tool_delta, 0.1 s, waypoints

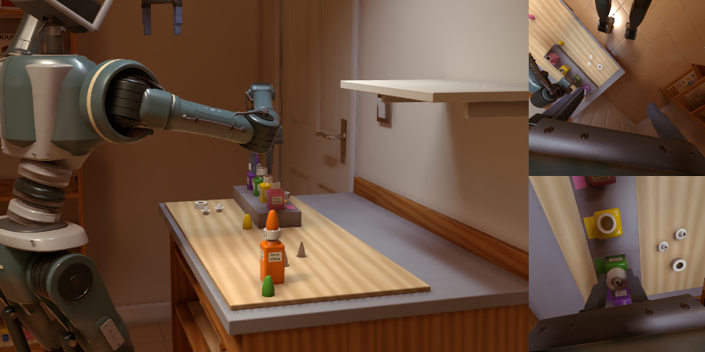R -8 337 1939, 0 100 1, -96 0 -29, 32. L -280 -39 1989, 0 100 0, -77 0 64, 110. Base. Camera 1320, 0 18 98, 100 0 0

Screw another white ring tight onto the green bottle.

R500500500500500487511 L500500500 B499500500
